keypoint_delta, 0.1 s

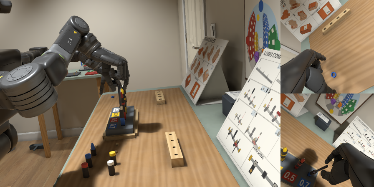R -89 195 905, 5 100 1, 100 -5 0, 10, tips 15 30 124, 15 64 126, 7 45 68, -10 40 62, -22 40 55. L -176 327 1420, 0 100 0, -100 0 0, 70, tips 15 12 123, 16 -103 125, 6 -43 74, -9 -40 66, -21 -39 60. Base. Camera 371, -2 24 97, 100 10 0

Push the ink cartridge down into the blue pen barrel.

R500500500495500500504500500t500500500i500499500m500500502r500500502l500500502 L500500500496500500505500500t500499500i500498500m500500500r500500500l500500500 B500500500
